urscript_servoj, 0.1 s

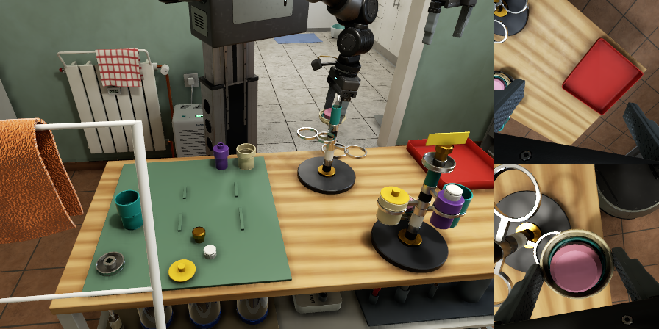R joints 101 -19 -116 86 -68 18 125, 421 67 165, -6 -13 -99, -93 36 1, 77. L joints 130 25 -127 90 -72 35 149, 562 265 393, 0 0 -100, 0 100 0, 110. Torso joints 810. Base. Camera 1112 -619 647, -71 40 -58, 50 87 0
servoj([1.7654, -0.3286, -2.0260, 1.4924, -1.1836, 0.3149, 2.1762]) # right
rq_move(77) # right
servoj([2.2618, 0.4359, -2.2140, 1.5788, -1.2588, 0.6135, 2.6076]) # left
rq_move(0) # left
set_torso([0.810])
set_base([0.000, 0.000, 0.0000])

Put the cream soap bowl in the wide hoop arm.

servoj([1.7046, -0.3808, -2.0901, 1.3588, -1.1637, 0.2976, 2.0228]) # right
rq_move(100) # right
servoj([2.2612, 0.4350, -2.2133, 1.5792, -1.2585, 0.6133, 2.6090]) # left
set_base([0.000, 0.000, 0.0001])
